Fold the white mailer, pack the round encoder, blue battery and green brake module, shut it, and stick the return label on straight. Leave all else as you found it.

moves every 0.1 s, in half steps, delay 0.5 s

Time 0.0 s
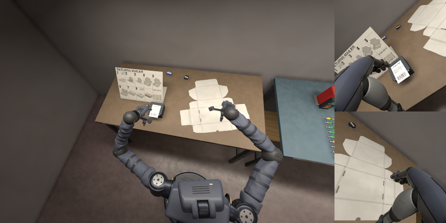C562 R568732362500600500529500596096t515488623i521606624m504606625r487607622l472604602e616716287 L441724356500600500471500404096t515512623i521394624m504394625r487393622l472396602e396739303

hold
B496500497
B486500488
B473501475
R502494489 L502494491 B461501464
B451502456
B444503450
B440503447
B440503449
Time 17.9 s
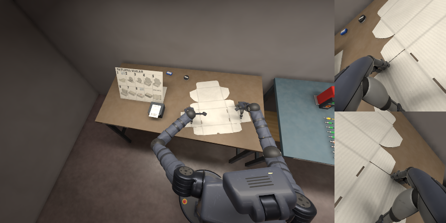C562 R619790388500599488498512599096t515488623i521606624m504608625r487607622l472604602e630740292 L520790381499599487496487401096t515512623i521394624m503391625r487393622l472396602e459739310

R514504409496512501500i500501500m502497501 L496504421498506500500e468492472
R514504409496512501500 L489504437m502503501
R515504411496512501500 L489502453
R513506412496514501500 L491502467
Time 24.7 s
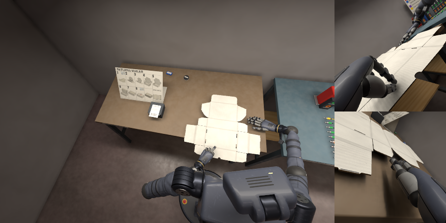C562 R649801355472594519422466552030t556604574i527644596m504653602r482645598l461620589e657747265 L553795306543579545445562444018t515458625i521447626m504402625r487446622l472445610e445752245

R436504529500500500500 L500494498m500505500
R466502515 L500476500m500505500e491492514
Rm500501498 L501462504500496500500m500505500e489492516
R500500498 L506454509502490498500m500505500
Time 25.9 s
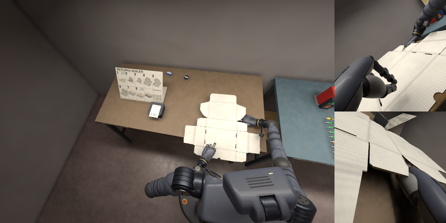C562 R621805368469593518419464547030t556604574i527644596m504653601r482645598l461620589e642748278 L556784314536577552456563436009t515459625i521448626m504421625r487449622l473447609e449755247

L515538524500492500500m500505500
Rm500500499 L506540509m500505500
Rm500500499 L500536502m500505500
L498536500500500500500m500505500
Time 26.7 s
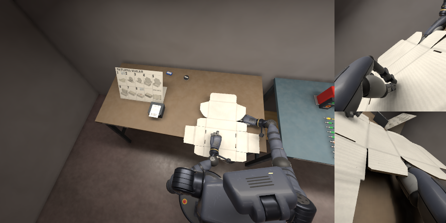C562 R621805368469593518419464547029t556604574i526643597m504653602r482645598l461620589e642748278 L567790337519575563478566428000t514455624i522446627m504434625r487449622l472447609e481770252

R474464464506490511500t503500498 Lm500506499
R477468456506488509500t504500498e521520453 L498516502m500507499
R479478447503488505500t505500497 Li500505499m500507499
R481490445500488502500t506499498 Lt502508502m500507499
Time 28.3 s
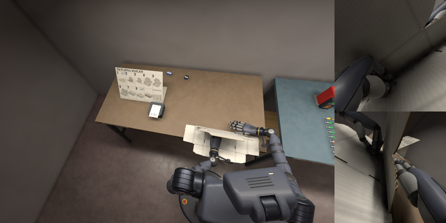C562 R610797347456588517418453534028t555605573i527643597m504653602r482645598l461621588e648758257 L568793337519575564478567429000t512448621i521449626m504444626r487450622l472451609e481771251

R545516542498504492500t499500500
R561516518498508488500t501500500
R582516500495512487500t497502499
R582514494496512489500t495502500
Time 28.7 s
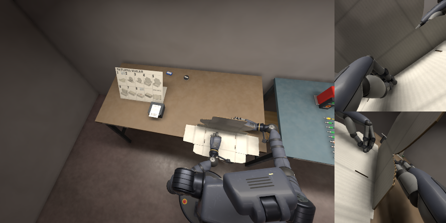C562 R613795356456588517418453533031t560602574i527643597m504653602r482645598l460621588e647755265 L568793337519575564478567429000t512449621i521449626m504444626r487451622l472451609e481771251

R550508496t496502500
R514502499500502498500t497501500 Lt504501501
hold
hold
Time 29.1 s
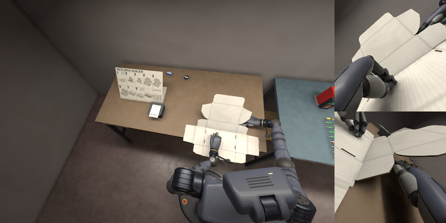C562 R625799364462591517417459538032t561601575i527643597m504653602r482645598l460621588e646747277 L568793337520575564478567429000t512449621i521449626m504444626r487451622l472451609e481771251

hold
hold
R499502504
hold
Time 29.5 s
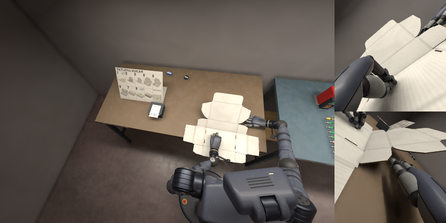C562 R634800363466593517417462542030t556604575i527643597m504653602r482645598l460621588e649745276 L568793337520575564478567429000t512449621i521449626m504444626r487451622l472451609e481771251

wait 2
R523512463497504496500
R544520424497510495500
R538516415497510495500e542530396
R516502429497506496500e534514414
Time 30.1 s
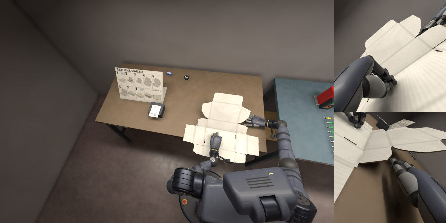C562 R634800363467593517417462542029t555604575i527643597m504653602r482645598l460621588e649745276 L568793337520575564478567429000t512449621i521449626m504444626r487451622l472451609e481771251

R498482447498492498500e526502446
R486464460498478498500
R473460469498476500500
R462464475500480502500
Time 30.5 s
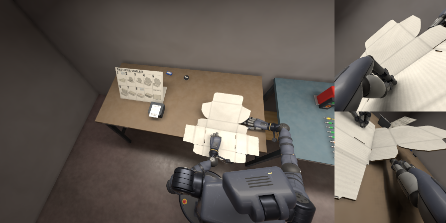C562 R639803355470594517418465545029t555604575i527643597m504653602r482645598l460621588e653749266 L568793337520575564478567429000t512449621i521449626m504444626r487451622l472451609e481771251

R452468485
R444474495500500500500i501502498
R438486498498516500500
R446494495498526500500
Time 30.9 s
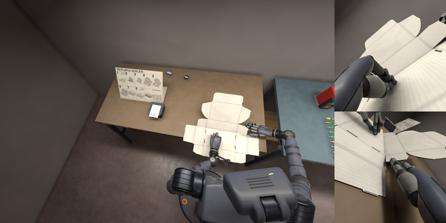C562 R640799342471595514415468541029t555604575i527643597m504653602r482645598l460621588e660750252 L568793337520575564478567429000t512449621i521449626m504444626r487451622l472451609e481771251

R502488481500520500500i500499500
R563482469502512500500m501502499
R585488458500510502500
R580498449500510502500
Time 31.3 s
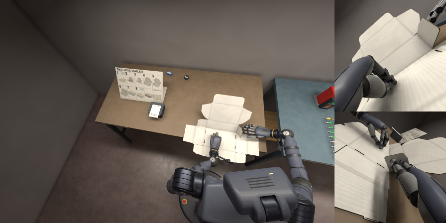C562 R630792337470595512412468535028t555604575i527643597m504651603r482645598l460621588e661751249 L568793337519575564478567429000t512449621i521449626m504444626r487451622l472451609e481771251

R569504435500510500500
R555506420500512498500m500499500 L494510501494500501500
R518508409500512500500m500499500 L488494500483502505500
R479508404500512502500 L484476499471506510500
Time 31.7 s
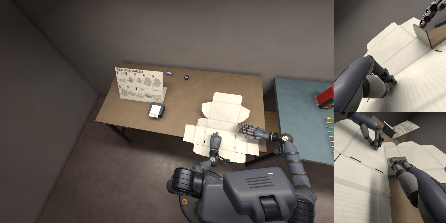C562 R630789333472595517418468548029t555604575i527643597m504654601r482645598l460621588e663751239 L568793337520575564478567429000t512449621i521449626m504444626r487451622l472451609e481771251

R455508407500512502500 L489472498472516512500e471492549
R447510411500510500500 L495480497474524513500t504498500i500504498r500498500l500496500e465488568
R444514415500510500500 L498490498476526515500t504497500m501504498
R443516422500512502500 L500492502476526513500t505496499i499505498
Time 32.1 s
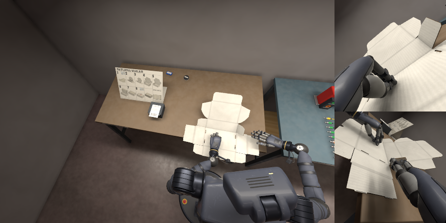C562 R646789316474594520423467555029t555604575i527643596m505653602r482645598l460621588e668745216 L567793337519577561477564427000t512449621i521449626m504444626r487451621l472451609e480771252

R443516428500512502500 L502492502476526513500t504497499i499503498
R440516435500510502500e451480430 L502494502476526513500m500504498
R437516441500512502500 L500496502476526513500
R436518446503514504500 L500498502480528512500t503502501i501500500m500502499
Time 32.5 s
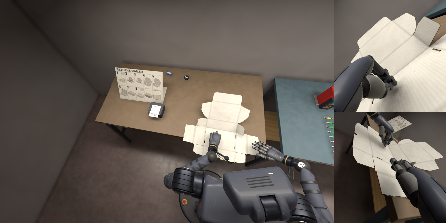C562 R638791298475594523428466561029t555604575i527643596m505653602r482645598l460621587e664742198 L565789336518588544465548419000t511451622i521451625m504444626r487452621l472450609e475769261

R431520451505514503500 L500500500487532507500
R422520457505516503500 L500500498496534499500t503503500i501499500
R415520462505516505500 L498500498499536496500
R410522467505516505500 L498500498500536498500t502502500
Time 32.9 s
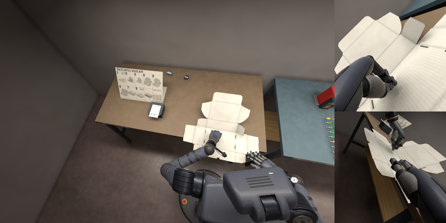C562 R626794282476594526435465567029t555604575i527643596m505653602r482645598l460621587e653738180 L565788336515596525445529422000t511451622i521451625m504444626r487450621l472447609e471765276

R403526475505518503500 L500500500500536498500
R408526480505516503500 L500500500501536496500i501498501
R443514489503508504500 L500500498501538496500
R481504498500502502500 L500502500500538498500t501501500
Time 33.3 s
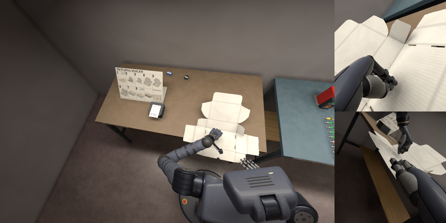C562 R610798271477592531444461573029t555604575i527643596m505653602r482645598l460621587e637735167 L566787336514598512426518435000t512452622i522452625m504444626r487450621l472447609e466759288

L502500502500536498500
L504500499499536496500
L502500498499536496500t501502501
L500500498501536496500
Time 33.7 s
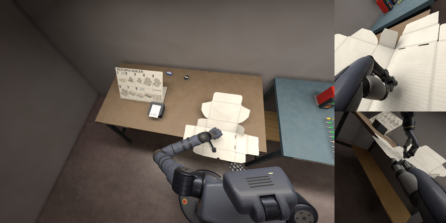C562 R590803265479590538455457578029t555604575i527643596m505653602r482645598l460621587e617734160 L566787335518598509411520458000t512453621i522452625m504445626r487450621l472447609e460751296

L502500498502538498500
R498502500 L504504499500534498500i501499500
R490518500502504502500 L504514499500522498500
R482534500504506501500 L500524498
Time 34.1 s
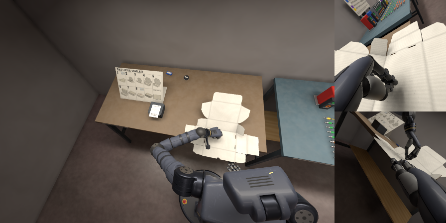C562 R588804265478590538456456578029t555604575i527643596m505653602r482645598l460621587e615734160 L566788335522598503404522485000t512453621i523451625m504445626r487450621l472447609e457743304

R478540500504506501500e469518510 L498528498t500502500
R478538500504506501500e476518511 L498528500
R486524501502504502500e487510507 L498522500
Lt502488496i499504499m500504499r500501500
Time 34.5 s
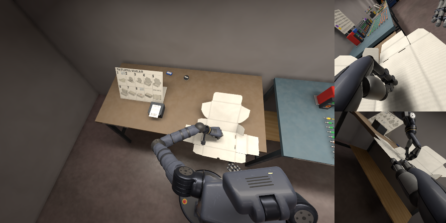C562 R587804265478590538456456578029t555604575i527643596m505653602r482645598l460621587e615734160 L566788334524597498404524511000t512453621i523451625m504445626r487450621l472447609e460739309

R500502502 Lt505475488i497512494m500508497r501503499
Lt506469483i497515492m501510496r501504498
R499502504 Li499516491m501510495
R493512524 Lr500501499
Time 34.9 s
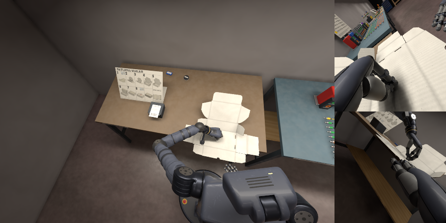C562 R583812265479588542460453579029t555604575i527643596m505653602r482645598l460621587e609737162 L567792334525597497404525515000t512453621i523453625m504446625r487450621l472447609e461741309

R484522544e522540530 Lt509473484
R482512551e540542535 Lt509473484
R483494548e541532531 Li501515492
R488472533e527512513
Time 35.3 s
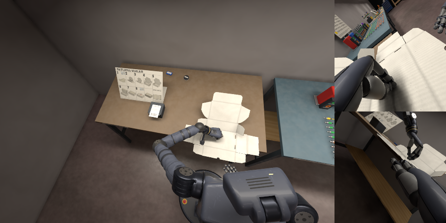C562 R582813265479588542461453579029t555604575i527643596m505653602r482645598l460621587e609738163 L567792334525597497405526515000t509450620i517454624m503445625r488453620l472447609e461741309

R495456515e492492491 Lt507480488i502512495m502510496r500499501
R498448511e462486483 Lt505487493i502507497m501507497r500498501
R501448514r500502498e461490487 Lt505495497i505502500m501505499r500497501
R505452524l500502498e473498497 Lt504504501i506498502m500503500r499497501
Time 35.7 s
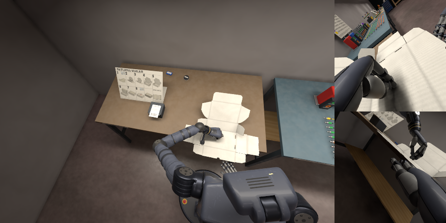C562 R579816272479588542461453579029t555604575i527643596m505653602r482645598l460621587e613745168 L567792334526597497405526515000t510448620i519454623m503444626r488454619l472447609e461741309

R509456533m499501499e481508508 Lt502506501i501496501m500502500
R511462543r499503496e487520519 L495522495r500498501
R512470551e495530527 Lt501503501
R513480555r498505495l499501498e503536536
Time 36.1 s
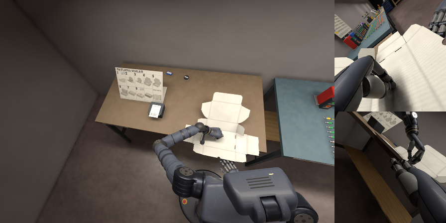C562 R578808277479588542461453579029t555604575i527643596m505652603r482642600l460621587e612745168 L567792334526597497405526515000t509448620i518454624m503443626r488453620l472447609e461741309

R514488558r497506493e511540543 Li502496502
R513500556r496507492e520540547 Lm501502500
R511508543r495506491e528530537
R501504496498500500500r494505492e528496496
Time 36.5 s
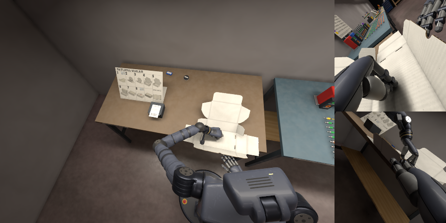C562 R579799282479588542461453579029t555604575i527643596m504653602r484641602l461622587e607746169 L567792335526597498405526515000t511452620i523454624m502444625r487450621l472447609e461741309

R494496448496500499500r494505492e522462457
R507506425493502497500r494504493
R526518427491502496500r496500498 Lm501503500
R522516457r498500498
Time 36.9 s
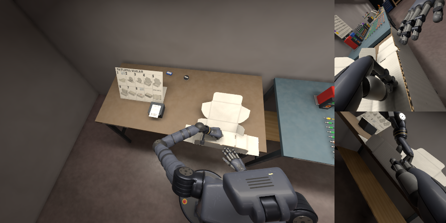C562 R581796294479588542460453579029t555604575i527643596m504653602r485643600l460623585e609754178 L567792335526597498405526515000t511452620i523453625m503444626r488449621l472447609e461741309

Rr499502495
Rr501502496 Lm500503499
Rr502502496
R500500502
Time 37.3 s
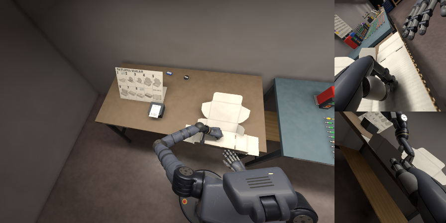C562 R582797285480589540460455580029t555604575i527643596m504653602r481646596l460623585e616748172 L567792335526597497405526515000t511452620i523453625m503443626r488449621l472447609e461741309

Rr502502496 Lm501503499e507522482
Rr501502495 Le514542467
Rr501501496 Le518550458
R500500502r500502497 Le524550454
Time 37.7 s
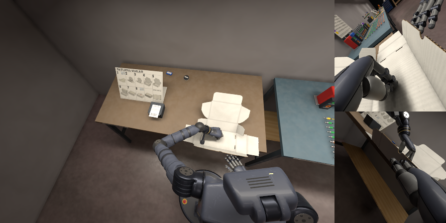C562 R585799280481591538460457581029t555604575i527643596m504653602r480645598l460623585e620744168 L567791335526597498405526515000t512452620i523453625m504444626r488449621l472447609e461741309

Rr500500499 Le527548454
Rr499499501 Le531548453
Rr499499501 Le535546452
Le540544453
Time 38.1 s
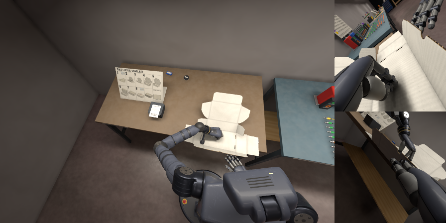C562 R585799280481591538460458581029t555604575i527643596m504653602r483645598l460623585e620744168 L567792335526597497405526515000t512452620i523453625m504444626r488449621l472447609e463745306

Rr499503498 Le535534460
Rr499502499
Rr499500500
Lm500503499
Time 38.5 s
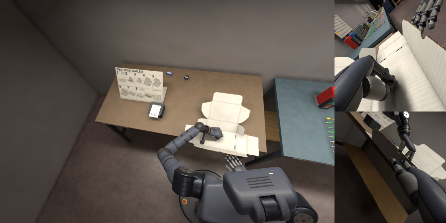C562 R585799280481591538460458581029t555604575i527643596m504653602r483645596l460623585e620744168 L567792335526597497405526515000t512452620i523453625m504444626r488449621l472447609e468755297

hold
hold
R545502489496498499500r500500501
R589504476493498497500
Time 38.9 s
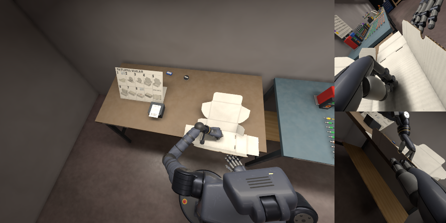C562 R585799280481591538460458581029t555604575i527643596m504653602r483646597l460623585e620744168 L567792335526597497405526515000t512452620i523453625m504444626r488449621l472447609e475761290

R597504474493498497500r501500500e613448502
R587504478491498496500r500500499e598448509
R570502484491498496500r500500499e582452512
R555500489493498495500e562458514
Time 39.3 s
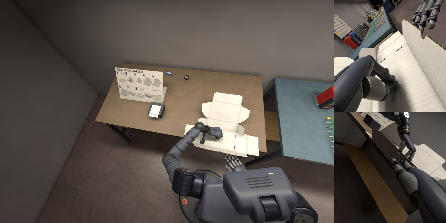C562 R585799280481591538460458581029t555604575i527643596m504653602r482644597l460623585e620744168 L567792335526597497405526515000t512452620i523453625m504444626r488449621l472447609e475761290

R542500494493496495500e541472512
R529500500493496497500e527486511
R520494516497494496500
R519486535500490498500
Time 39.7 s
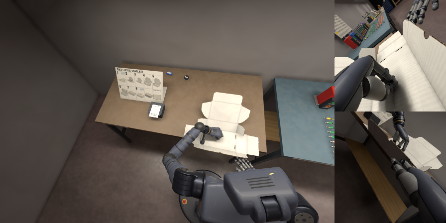C562 R605800274483593533457463583029t555604575i527643596m504653602r483644598l460623585e644734169 L567792335526597497405526515000t511453621i523453624m504444626r488449621l472447609e475761290

R519484543500488500500r500500501
R519488543498484500500r500501500
R519490543500482500500m500500501r499501499
R518490541500480500500r499500500e553488563
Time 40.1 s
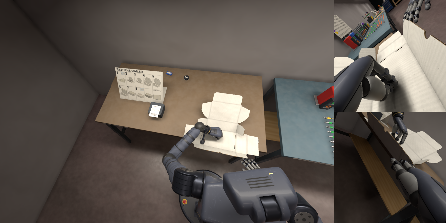C562 R614800272484595527455468583029t555604575i527643596m504653602r482644597l460623585e655727172 L567792335526597497405526515000t511453621i523453625m504444626r488449621l472447609e475761290

R516490540500478500500m499501499r500500499
R512492538500476500500m499500500
R507492535500474500500
R506492531500474500500m498502498
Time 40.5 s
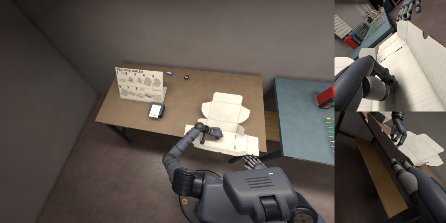C562 R618797280483595525446469579029t555604575i527643596m505653602r483645598l460623585e665726182 L567792335526597497405526515000t511453621i523453625m504444626r488449621l472447609e475761290

R506494531498476500500
R504494530498476500500
R502492530500474502500m499502497r500500501
R498492529500474502500m500502497
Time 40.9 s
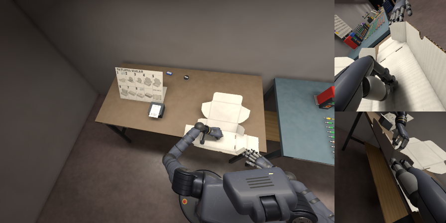C562 R622795289479595522434469568029t555604575i527643596m505652604r483645597l460623585e674726195 L567792335526597497405526515000t511453621i523453625m504444626r488449621l472447609e475761290

R495494527500476500500m500503495
R493496528500476498500m500502496
R487498527500474500500r500500499
R483498528500474500500m500502498
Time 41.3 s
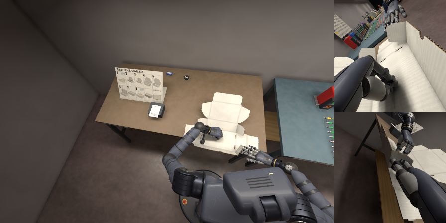C562 R623793295475595517421470554029t555604575i527643596m504653603r483645597l460623585e675731204 L567792335526597497405526515000t511453621i523453625m504444626r488449621l472447609e475761290

R477500527498476500500m500503496r500500499
R480500520498478500500m500503497 Li500498501
R515502491500492500500m501501498
R553506459500508500500m501499502
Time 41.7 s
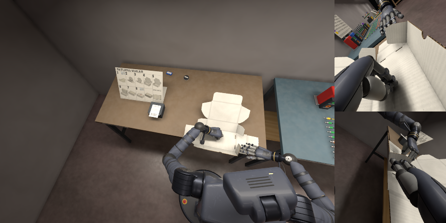C562 R622792301472595512412469537029t555604575i527643596m504654601r483645598l460623585e674738214 L567792335526597497405526515000t511453621i523453625m504444626r488449621l472447609e475761290

R564510440500516500500m501497504
R556514436500520502500i500500501
R546522434501524504500 Li501497501
R533530432503526504500m500499501
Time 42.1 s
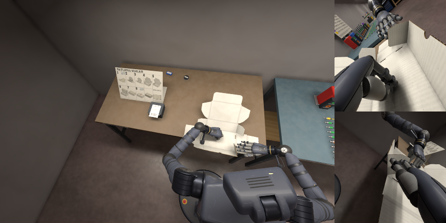C562 R617791306470595506407469520031t555604575i527643596m504656598r483645597l460623585e671743226 L567792335526597497405526515000t511453621i523453625m504444626r488449621l472447609e475761290

R514536440508526500500
R496538452513526495500e469488427
R490540461515524493500e460500431
R492538469515522493500e451512438 Lt503488495i500504498m501507498r500501499
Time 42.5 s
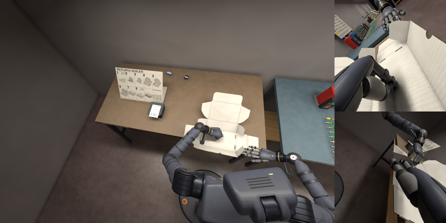C562 R630793294470595510410468529030t555604575i527643596m505654601r483645597l460623585e676734211 L567792334526597497405526515000t511453621i523453624m504444625r488449621l472447609e475761290

R495524483509514494500 Lt505475488i498512495m501510496r500503499
R497508495 Lt507469482i497515492m501513494r500504498
Lt507472484i499515492
R500502502 Lm501513494
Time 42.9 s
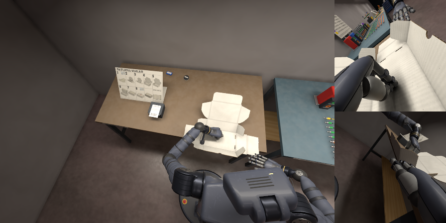C562 R633800281472593522418465545029t555604575i527643597m505653602r483645597l460623585e672728194 L567792335526597497405526515000t511453621i523453625m504444625r488449621l472447609e475761290

R501506504502500500500 Lt510473484
R498532509511500494500 Li501515492
R493558516518500486500
R495546534514500489500 Lt508480489i501511494m502511495r500500501
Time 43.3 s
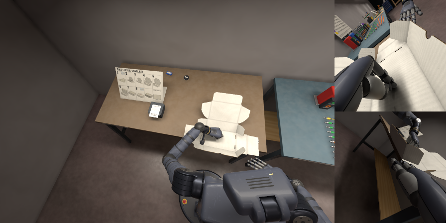C562 R633805277479592532421465551029t555604575i527643597m505653602r483645597l460623585e665730185 L567792334526597497405526515000t508449619i517455624m503444626r488452620l472447609e475761290

R500522549509500494500 Lt506487494i502507498m501509497r500499501
R507510558 Lt505495498i503502500m501506498r500498501
R509502557500500498500 Lt503503501i503498501m500504499r500497501
R506480540e524496528 Lt502505502i500496502m501503500
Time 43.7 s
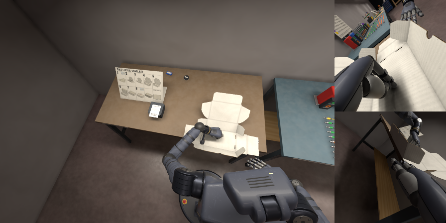C562 R633809278480592535421464549029t555604575i527643597m505653602r483645597l460623585e662733185 L567792335526597497405526515000t509447620i519455624m503443626r488453619l472447609e475761290

R504460520e528478509
R502452508e526470497 Lt502503501
R501454506500498500500r499500500e524472497 Lr500499500
R508462519500490500500r499500500e526484519 Lt501503501
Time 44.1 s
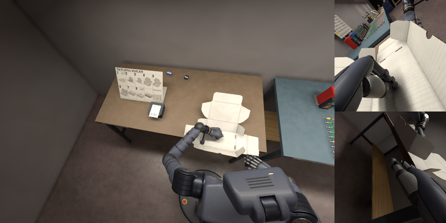C562 R633815288486590542419465546029t555604575i527643597m505653602r483645597l460623585e658743190 L567792334526597497405526515000t511448620i523455624m503443626r488452620l472447609e475761290

R515474536498480500500m499500501e527498545 Lt501503501
R519486553494476501500e527512572 Li501497501r500499500
R519494564489474504500m498501499
R519498565484474509500m499501498r500501500
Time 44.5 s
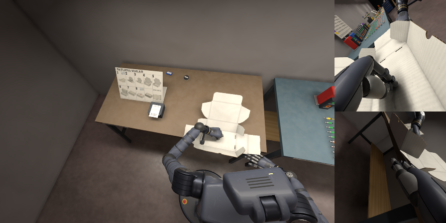C562 R634808293486590542418466547029t555604575i527643597m505653602r483645597l460623585e664739194 L567791334526597497405526515000t511450621i523453624m503442626r488450621l472447609e475761290

R513496563478476513500i500500499 Lr500499500
R496484544474482513500m500502498
R482470522471490510500m500502498 Lm500503499
R470462512480496504500 Lr500499500
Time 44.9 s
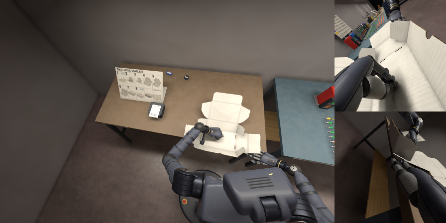C562 R636803300481591538413467536029t555604575i527643597m505653603r482644598l460623585e670738203 L567792334526597497405526515000t511451621i523454624m503443626r488449621l472447609e475761290

R464458511493498497500m499503496
R458462513496500491500m499504495r500500499
R454466513495500487500 Lm501503499r500499500
R450470514495500485500m499505495r500500499 L494522499t500503500
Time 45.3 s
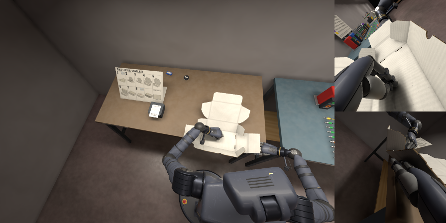C562 R638801311468593519410464526028t555604575i527643597m505652603r482645598l460623585e671744224 L567792334526597497405526515000t511451621i523454624m503443626r488448621l472447609e475761290

R448476515494500481500 Li502496501
R444486515494500479500m499504495 Li502496502r500499500
R452494514494500481500m500503497
R496494503498500492500
